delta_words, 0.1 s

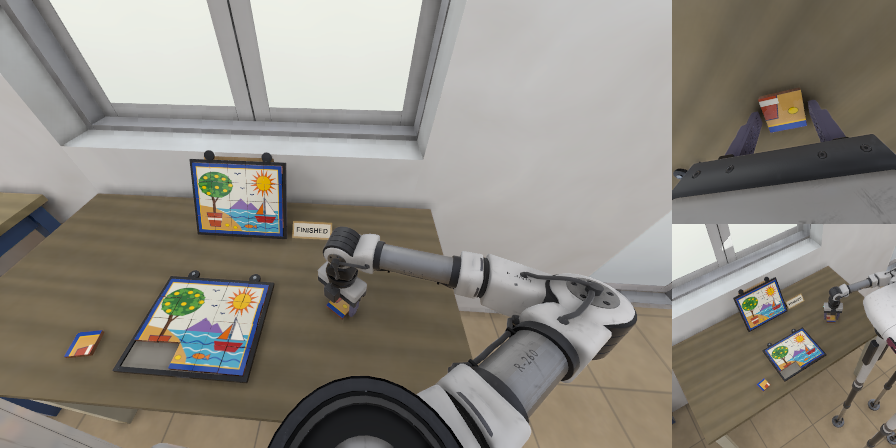R 13 614 324, 0 100 1, 76 1 -65, 66. Base. Camera 634, 0 71 70, 100 0 0

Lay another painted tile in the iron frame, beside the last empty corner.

R right 0 close 21
